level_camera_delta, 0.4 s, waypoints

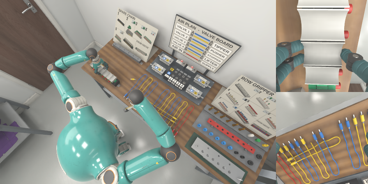R -42 817 202, 0 100 0, -51 0 86, 126, tips 0 -75 146, 12 74 147, -12 74 147. L -353 965 573, 1 100 1, -67 1 -74, 52, tips 0 36 145, 12 -34 146, -12 -32 146. Base. Camera 1905, -5 93 36, 100 6 0

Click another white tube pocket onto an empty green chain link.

R500500500 L500497500500501498485t500492499i500506499m500506499 B500500500
